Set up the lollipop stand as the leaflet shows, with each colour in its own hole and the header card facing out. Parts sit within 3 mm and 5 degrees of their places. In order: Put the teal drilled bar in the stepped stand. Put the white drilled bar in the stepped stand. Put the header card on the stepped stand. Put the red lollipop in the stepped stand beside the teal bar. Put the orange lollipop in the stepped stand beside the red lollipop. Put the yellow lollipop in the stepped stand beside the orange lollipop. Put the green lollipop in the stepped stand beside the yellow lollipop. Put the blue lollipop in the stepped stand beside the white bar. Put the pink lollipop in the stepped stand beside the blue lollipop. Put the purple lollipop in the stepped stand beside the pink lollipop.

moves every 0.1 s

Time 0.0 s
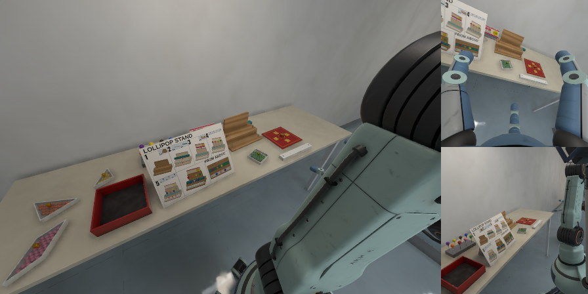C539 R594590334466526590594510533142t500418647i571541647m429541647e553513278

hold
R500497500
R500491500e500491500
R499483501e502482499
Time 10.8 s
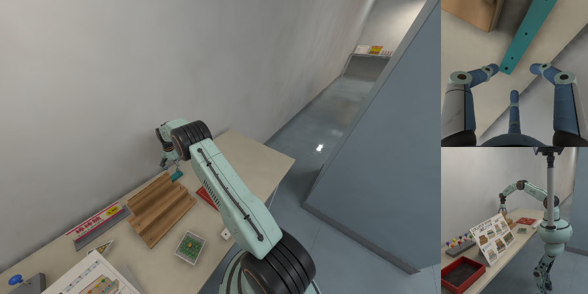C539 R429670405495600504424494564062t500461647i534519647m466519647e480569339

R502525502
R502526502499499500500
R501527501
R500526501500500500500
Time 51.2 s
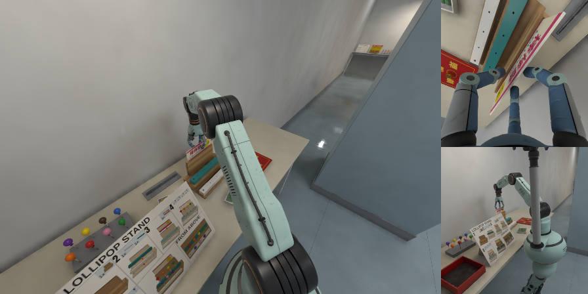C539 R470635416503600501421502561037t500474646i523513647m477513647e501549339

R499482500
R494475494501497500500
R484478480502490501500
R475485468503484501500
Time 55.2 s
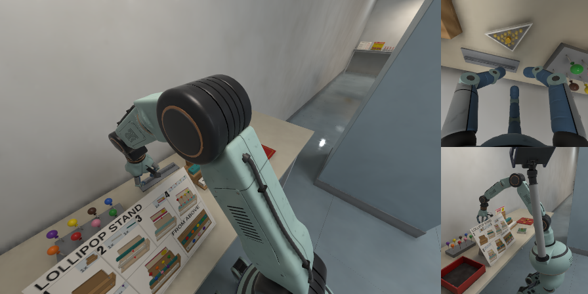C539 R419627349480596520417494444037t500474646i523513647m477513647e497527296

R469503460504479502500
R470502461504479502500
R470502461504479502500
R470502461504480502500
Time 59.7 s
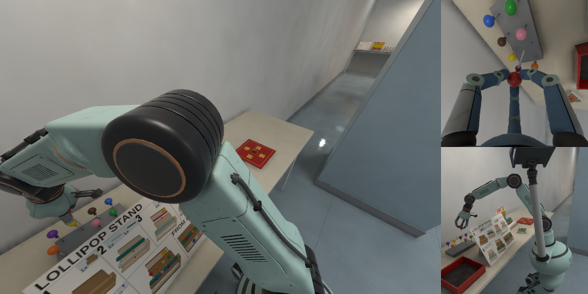C539 R381613305458590513482506402021t500481646i515509646m484509646e489528283

R536489533500510500500
R538495535500509500500
R539498536500509499500
R538499535500509499500
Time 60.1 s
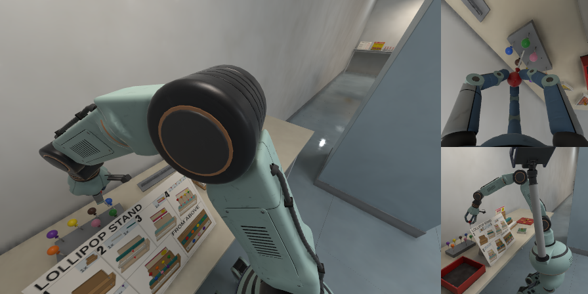C539 R400610323460590519467506406021t500481646i515509646m484509646e500522284

R538498535500509500500
R538498534500509500500
R538498535500509500500
R538498535500509499500
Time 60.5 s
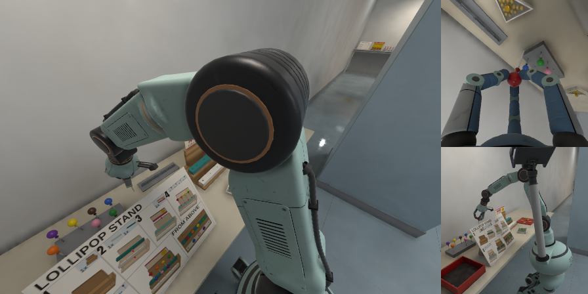C539 R417609338462590524454505411021t500481646i515509646m484509646e509518285

R538498535500509499500
R538499535500509500500
R538498535500509500500
R539498535500509499500
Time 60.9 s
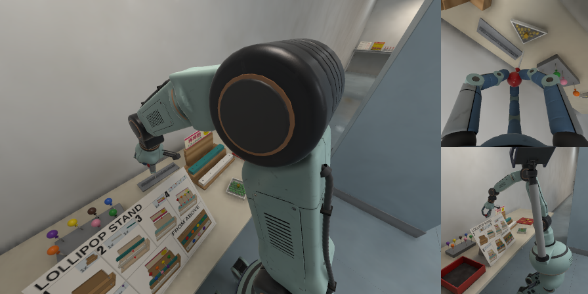C539 R434608354466590528443504418021t500481646i515509646m484509646e515516285

R538498535500509500500
R538500535500509500500
R538503536500509499500
R537506535501509499500
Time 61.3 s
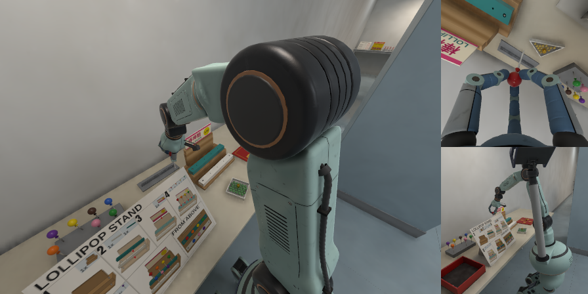C539 R449608368469590531434503425021t500481646i515509646m484509646e518516286

R537510534501509500500m512492494
R537513533500509500500
R534517530500508500500
R528519526500508500500
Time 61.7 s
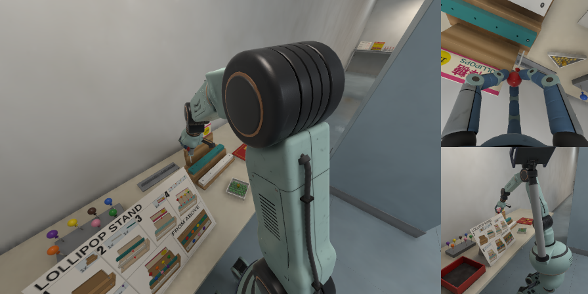C539 R467615384473590535424502436021t500481646i515509646m483509646e518518292

R518521517
R508520507501502499500
R503512502
hold
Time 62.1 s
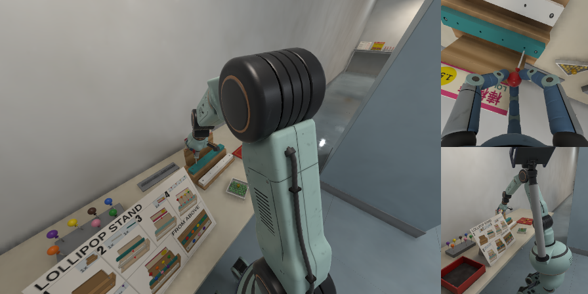C539 R470622387475590536422503438021t500481646i515509646m483509646e517520297

hold
hold
R499501500
R499503499500500499500
R499505499501500498500
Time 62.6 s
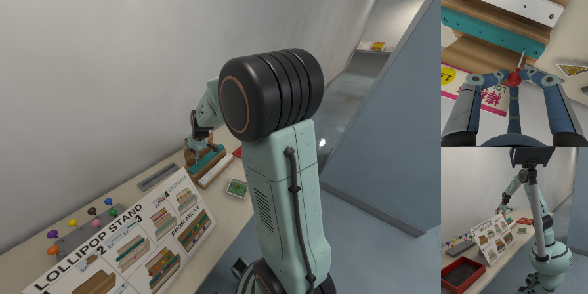C539 R470622387476590537422504438021t500481646i515509646m483509646e516520297

R498505500i488491494m513493494
R498505500501500498500
R499505500
R500504500501500500500
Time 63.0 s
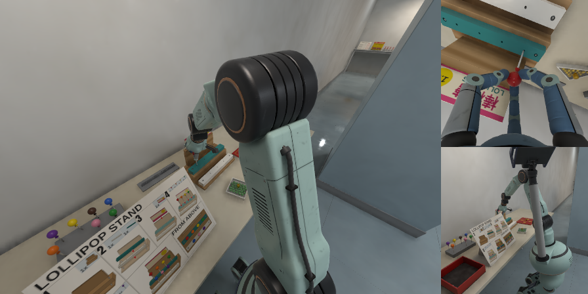C539 R470624387478590538422507438021t500481646i515508647m484509646e515521298

R500503500
R500503500
R500504500
R500505500
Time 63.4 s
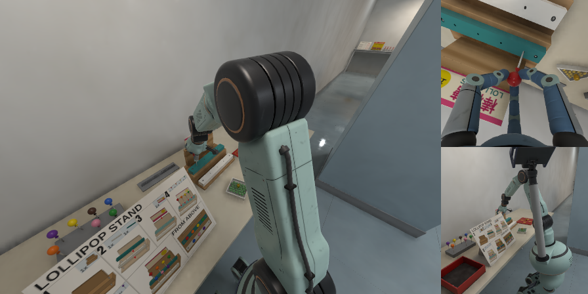C539 R470626387478590538422507438021t500481646i515508647m484509646e515521299

R500505500
R501505500500500499500
R501505501
R501506501
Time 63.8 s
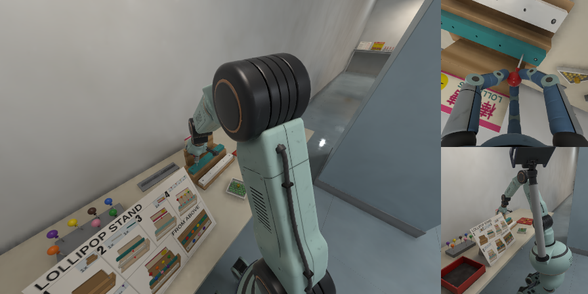C539 R470629387479590538422508438021t500481646i515508647m484509646e514521300

R501505501499500500500
R501503500
hold
hold
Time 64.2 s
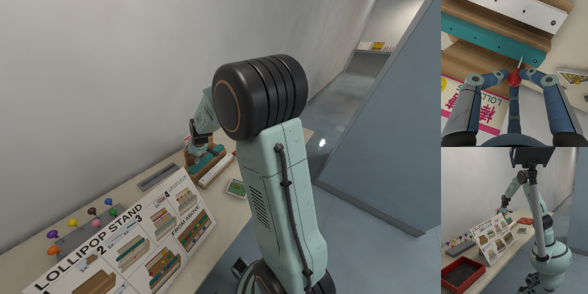C539 R470630387478590538422507438020t500481646i515508646m484508646e514522301

hold
Rt500507497i492495495m508496496
Rt500502499i498499499m502499499
Rt500498500i501501500m499501500
Rt500496500i503501500m497502500
Rt500494500i507504500m495503500
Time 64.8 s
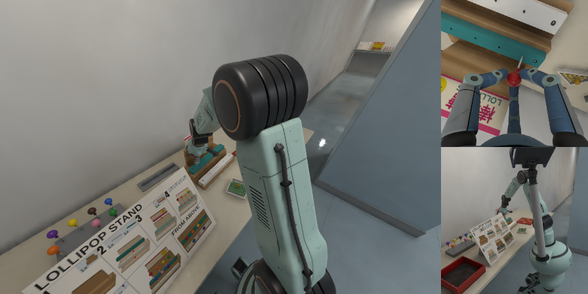C539 R470630387478590538422507438025t500478646i516509647m482510646e514522301

Rt500494500i507504500m495504500
Rt500498500
hold
R500497499
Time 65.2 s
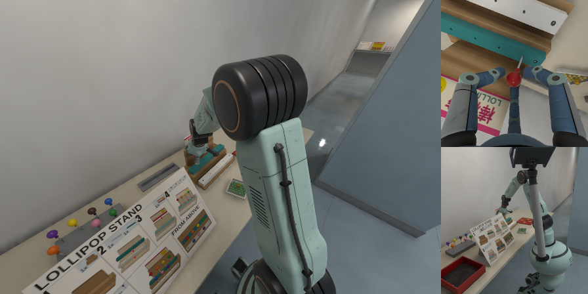C539 R470630387479590538422507438037t500474646i523513647m477513646e514522301

R502487494
R499479489500499500500
R485479483500497500500
R469484480499494500500
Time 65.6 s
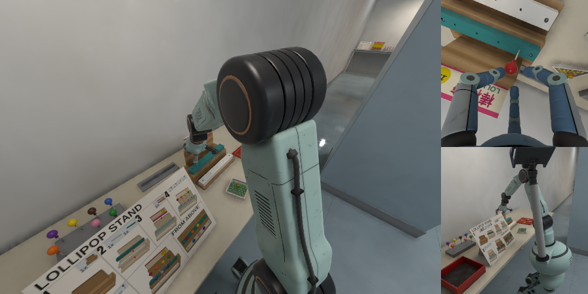C539 R468623383478590537423507437037t500474646i523513647m477513646e516519295

R458493482499493500500
R453501483499492501500
R453504481499492501500
R455503479499492501500
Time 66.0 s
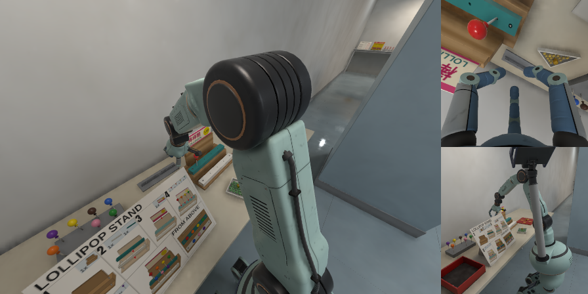C539 R451621375474590534430506429037t500474646i523513647m477513646e512520294

R456503476499492501500
R458503473500492501500
R460504469499492501500
R461504467499492501500
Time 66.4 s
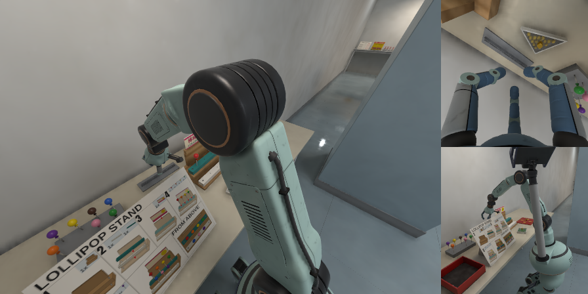C539 R429623362469591529440505420037t500474646i523513647m477513646e505522294

R462503466499492501500
R463504465499492502500
R464504466499492501500
R464503466499492501500
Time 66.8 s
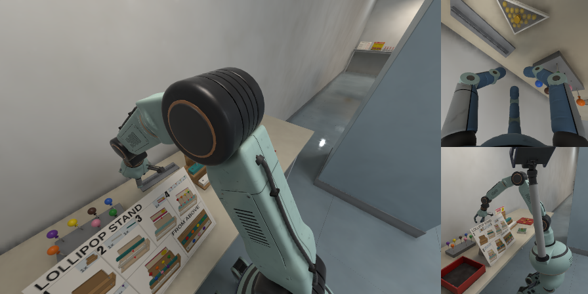C539 R413624347465590525450504414037t500474646i523513647m477513646e499524292

R463504466499492501500
R463504466499492501500
R463504465499492501500
R464503466499492501500
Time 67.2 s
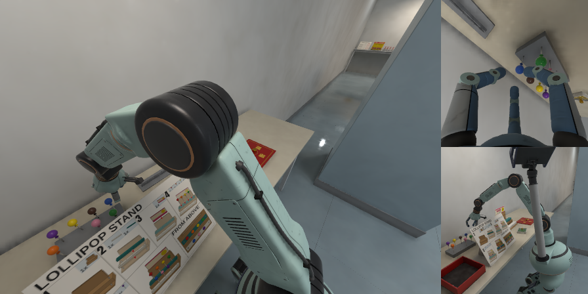C539 R396626331462590520460503408037t500474646i523513647m477513646e491528290

R464504465499492501500
R465504463499492502500
R469504460499492502500
R474503457499492501500
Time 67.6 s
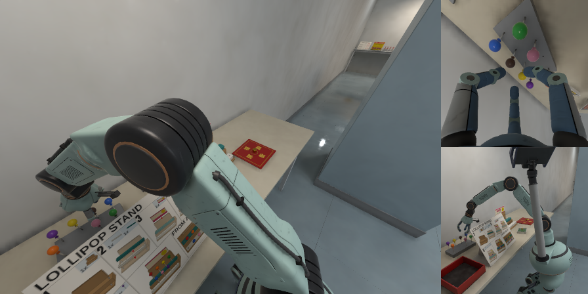C539 R381628315459590514471502404037t500474646i523513647m477513646e483533287

R479503455499492501500
R483504455499492501500
R485506456499492501500
R486509463499493501500
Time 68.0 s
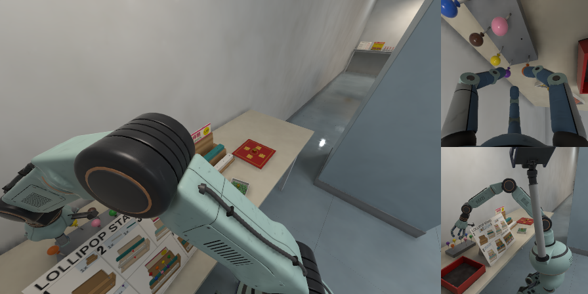C539 R374629297457590509482501402037t500474646i523513647m477513646e478535281

R488515477
R490516491
R494509498
hold
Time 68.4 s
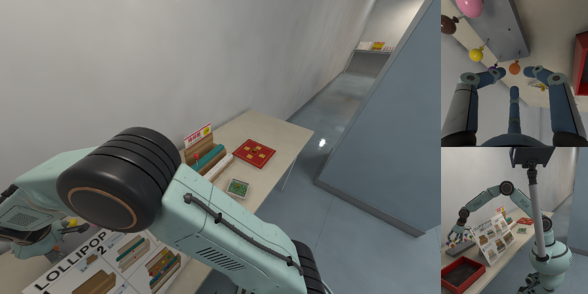C539 R369635288456590506486500401037t500474646i523513647m477513646e474539279

R501500500
hold
R498504501
R493513501
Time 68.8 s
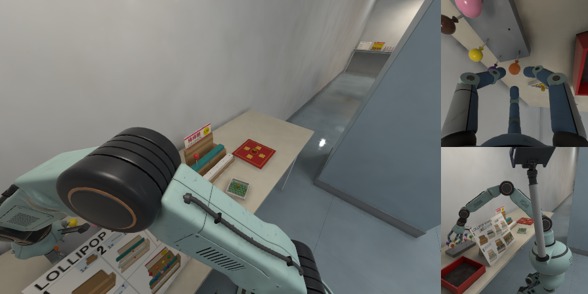C539 R369636289456590506486500401037t500474646i523513647m477513646e473539280

R489521501
R488521501
R491516501
R496508501
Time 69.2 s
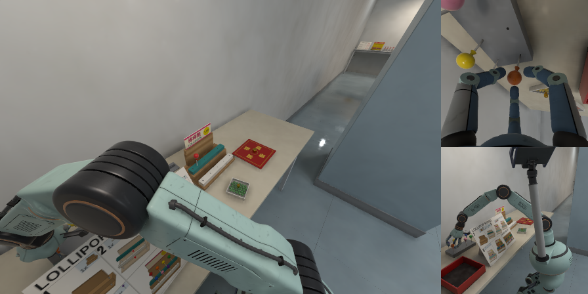C539 R364644289456590506486500401037t500474646i523513647m477513646e468546280

hold
hold
hold
Rt500504500i496498500m504498500
hold
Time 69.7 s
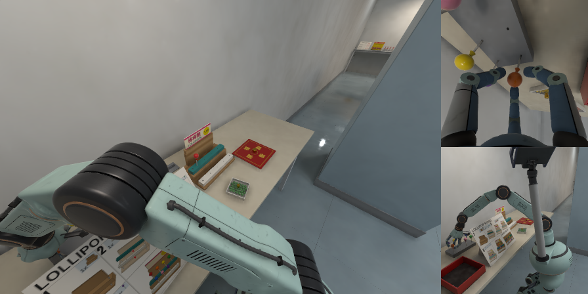C539 R364644289456590506486500401035t500475646i523513647m477513646e467546280

Rt500504500i496498500m504498500
Rt500504500i495498500m504498500
Ri496498500m504498500
Rt500504500i496498500m504498500
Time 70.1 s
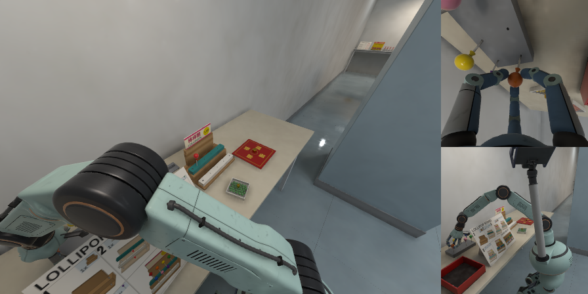C539 R364644289456590506486500401025t500480646i517510647m482511647e467546280

Rt500504500i498499500m502499500
Rt500502499i496497498m504498498
Rt500505497i490494495m509494495
Rt500509495i486491492m514491492
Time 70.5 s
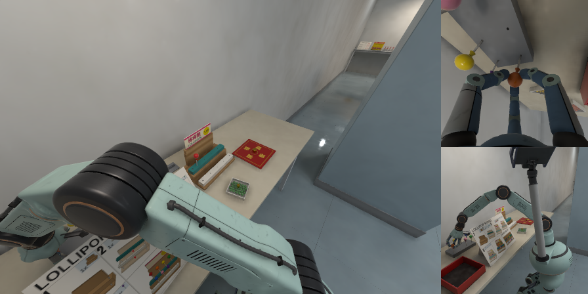C539 R364644289456590506486500401021t500481646i516509646m483509646e467546280

Ri486493492m513492493
R500498500i487493493m513493494
R500493500m513494494
R500483500
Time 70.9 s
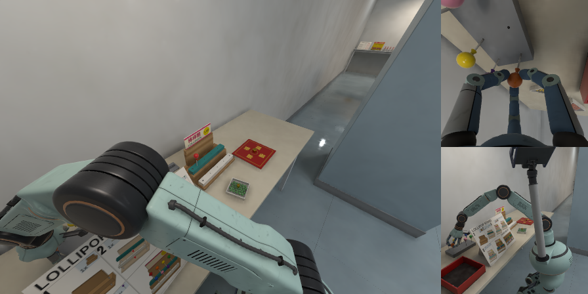C539 R364642289456590506486500401020t500482646i515509646m483509646e468545280

R502472502
R509462509500502500500
R517459517499504500500
R525463523499506500500
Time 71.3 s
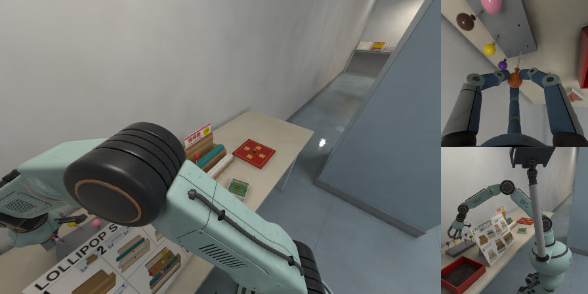C539 R369626294456589507482499402020t500482645i515508646m484509646e475538281

R530468527500507500500
R531471530500508500500
R532473531500508500500
R533476532500508499500
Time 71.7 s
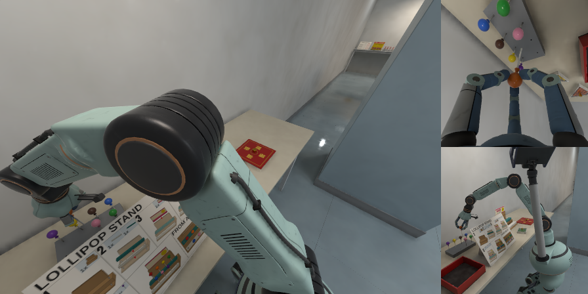C539 R383614308456589512471499404020t500482645i516508646m484509646e489528283

R535480533500508499500
R536484534500508499500
R536487535500508500500
R537491536501508500500
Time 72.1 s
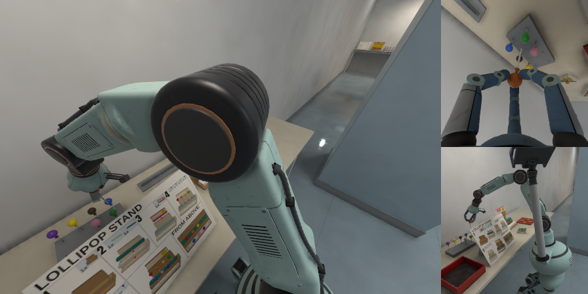C539 R397607321458589516461498408020t500482645i516508646m484509646e501521284

R537494536501508499500
R537495535500508499500
R537495536500508500500
R537495535500508500500
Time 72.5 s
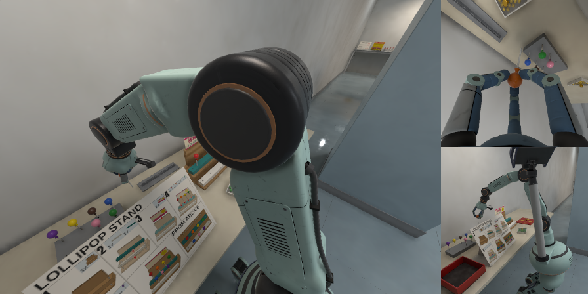C539 R416605339460589522449498414020t500482645i516508646m484509646e510518285

R538495535500508499500i487494494
R537495535500508499500
R537495536501508500500
R538495537501508500500
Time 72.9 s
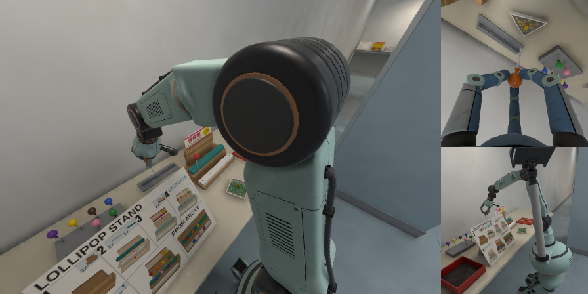C539 R432602355462589527439498421020t500482645i516509646m484509646e516516284

R538495536500508500500
R538495536500508499500
R537495536500508499500
R537495536500508500500
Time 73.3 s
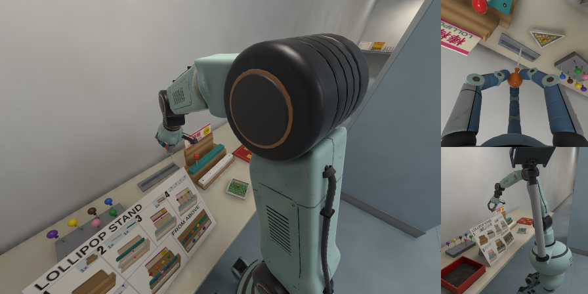C539 R449600371466589530430497428020t500482645i516509646m484509646e519516286

R537495536501508500500
R538496536501508500500
R537497536500508499500
R537498536500508499500
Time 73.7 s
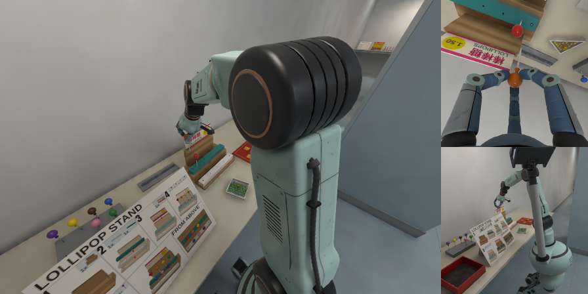C539 R466598387470589534422497437020t500482645i516509646m484509646e520517290

R535505533501508500500
R529522527501509500500
R520536520500509500500
R512542512500508500500
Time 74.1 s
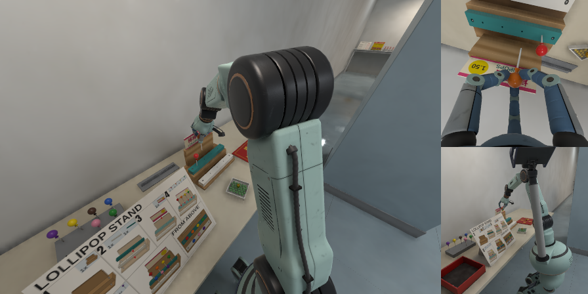C539 R477610399474589537415496448020t500482645i516509646m484509646e519520298

R507541506501506500500
R503533502
R501523500
R500511500
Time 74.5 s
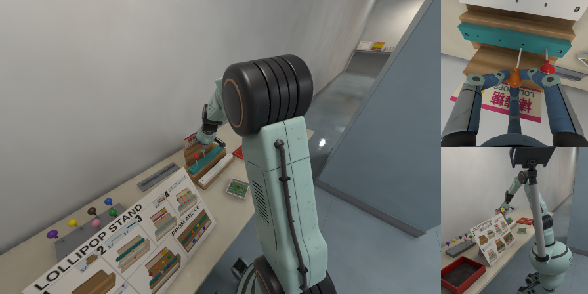C539 R479622400475589539413497451020t500482645i516509646m484509646e517522304

hold
hold
hold
R500502500499500500500
R501504500499500501500
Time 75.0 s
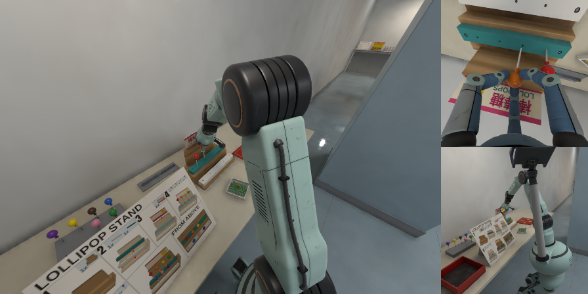C539 R478623400475589538413497451020t500482645i516509646m484509646e517523304

R501505500499500502500
R501505500498500502500
R500504500
R500504501500500501500
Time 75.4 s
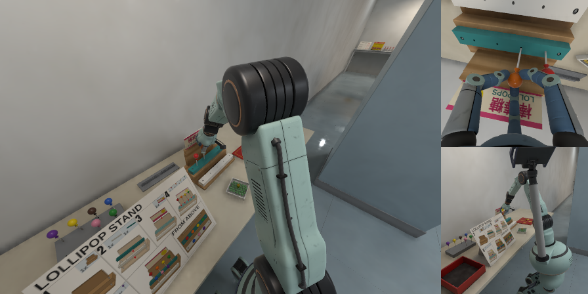C539 R479625400473589537413493451020t500482645i516509646m484509646e517523306

R500504500
R500504500i486495493
R500504500
R500505500
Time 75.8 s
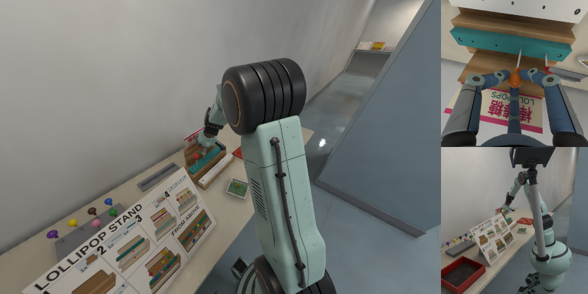C539 R479627400472589537413493451020t500482645i515509646m483509646e517524307

R500505500
R501505501
R501505501500500499500
R501505501
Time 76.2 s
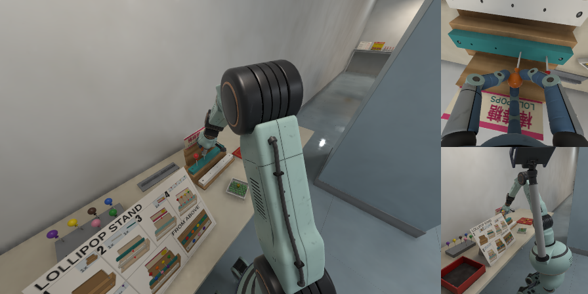C539 R479629400473589537413494451020t500482645i515509646m483509646e517525308

R501504500
R501503500
R500502500499500500500
Ri488493494m514494494
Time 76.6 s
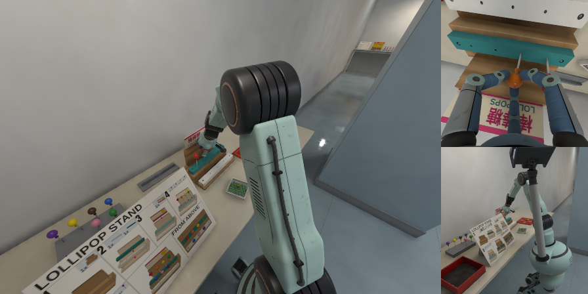C539 R479630400473589537413494451020t500482645i515510646m483509646e516525309

R500501500
hold
Rt500506497i490495495m511496495
Rt500502500i497498499m504498499
Rt500499500i501501500m499500500
Rt500497500i503502500m497501500
Rt500495500i504502500m496503500
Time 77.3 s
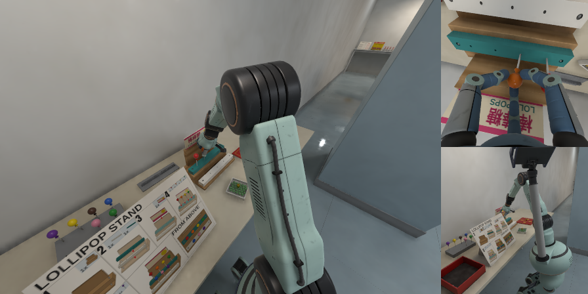C539 R479630400473589536413493451024t500481646i517510646m481510646e516525309

Rt500493500i506503500m496503500
hold
Rt500497500
R500498499t500499501
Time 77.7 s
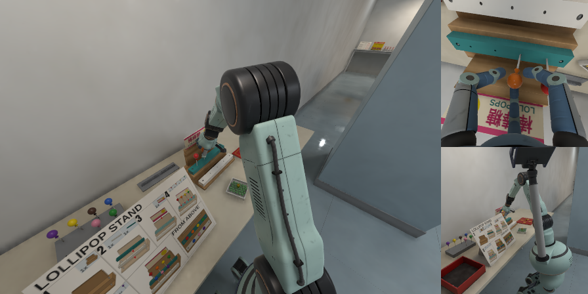C539 R479631400473589536413493451036t500474646i522513646m477513646e516525309

R503488495
R504476489
R496467481501497499500
R484465476501494499500
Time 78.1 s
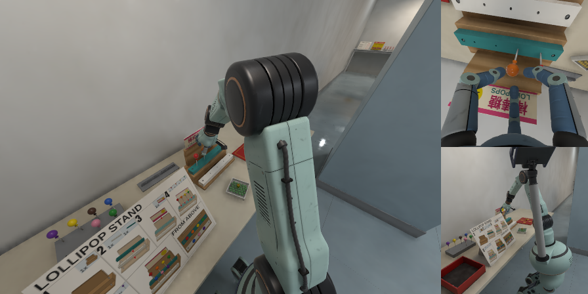C539 R479621395473589536414494449037t500473647i522513646m477513646e518521301

R473467474501492499500
R467471473501490499500
R463476472500489500500
R461481471500490500500
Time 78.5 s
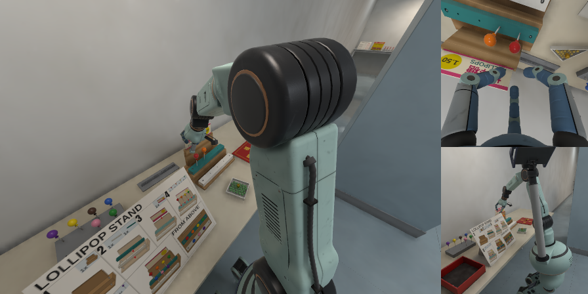C539 R468609385470589534421496439037t500474647i522513646m477513646e520517290

R459488469501490499500
R459495468501489499500
R459501469501490500500
R458506469501490500500
